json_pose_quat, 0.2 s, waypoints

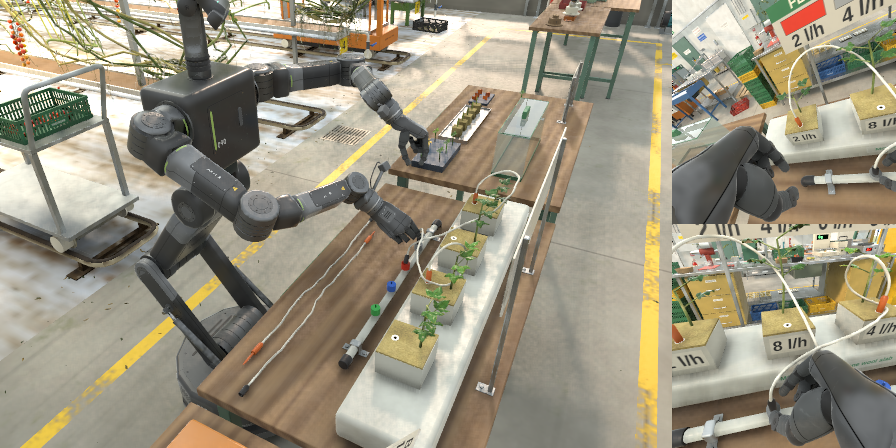R 582 129 95, 30 57 -77, 89 -46 0, 11, tips 15 28 124, 15 65 125, 6 44 74, -10 40 66, -21 39 60. L 525 270 242, 14 -12 -98, -91 -41 -8, 10, tips 15 -29 124, 15 -65 125, 6 -44 74, -10 -40 66, -21 -39 60. Base. Camera 954 -1012 917, -40 73 -56, 88 47 -1
{"right": {"position": [0.582, 0.129, 0.095], "rotation": [0.175, -0.804, -0.489, -0.290], "gripper": 0.011, "thumb": [0.015, 0.028, 0.124], "index": [0.015, 0.065, 0.125], "middle": [0.006, 0.044, 0.074], "ring": [-0.010, 0.040, 0.066], "little": [-0.021, 0.039, 0.060]}, "left": {"position": [0.525, 0.270, 0.242], "rotation": [0.013, 0.833, -0.545, 0.090], "gripper": 0.010, "thumb": [0.015, -0.029, 0.124], "index": [0.015, -0.065, 0.125], "middle": [0.006, -0.044, 0.074], "ring": [-0.010, -0.040, 0.066], "little": [-0.021, -0.039, 0.060]}, "base": [0.000, 0.000, 0.000]}

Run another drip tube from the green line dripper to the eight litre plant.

{"right": {"position": [0.565, 0.122, 0.118], "rotation": [0.171, -0.803, -0.495, -0.286], "thumb": [0.015, 0.029, 0.124], "index": [0.014, 0.065, 0.125], "ring": [-0.010, 0.040, 0.067], "little": [-0.021, 0.039, 0.059]}, "left": {"position": [0.495, 0.219, 0.231], "rotation": [-0.027, 0.810, -0.585, 0.031], "thumb": [0.015, -0.029, 0.123], "little": [-0.021, -0.039, 0.059]}}
